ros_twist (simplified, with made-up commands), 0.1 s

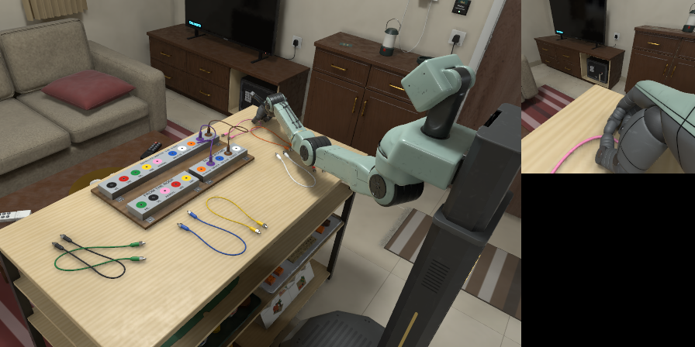R 898 -402 -2, 50 12 -86, 28 -96 3, 0, tips 24 44 128, 26 61 130, 8 53 90, -13 49 79. Base. Camera -179 964 931, 49 -65 -58, -76 -64 9

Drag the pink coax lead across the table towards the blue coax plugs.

twist: {linear: {x: 0.001, y: 0.004, z: 0.021}, angular: {x: 0.00, y: 0.00, z: 0.00}}
gripper: {position: 0.000}
thumb: {thumb_x: -0.003, thumb_y: 0.013, thumb_z: -0.002}
index: {index_x: 0.000, index_y: 0.000, index_z: 0.000}
middle: {middle_x: 0.000, middle_y: 0.000, middle_z: 0.000}
ring: {ring_x: 0.000, ring_y: 0.000, ring_z: 0.000}
cmd_vel: {linear: {x: 0.000, y: 0.000}, angular: {z: 0.00}}
